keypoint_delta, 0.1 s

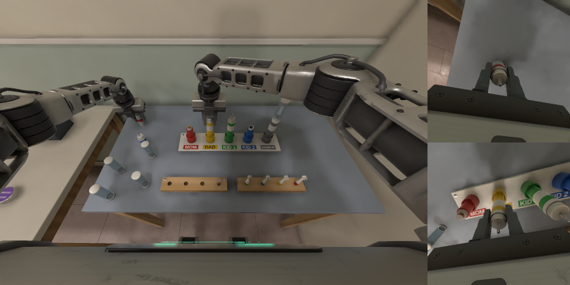R -16 409 391, -1 100 1, 100 1 -1, 27. L -359 497 499, -3 98 21, 99 0 15, 27. Base. Head 0 54. Camera 535, 0 81 58, 100 0 0

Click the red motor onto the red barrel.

R499500500511501500493500500 L501495500490500498508500500 B500500500
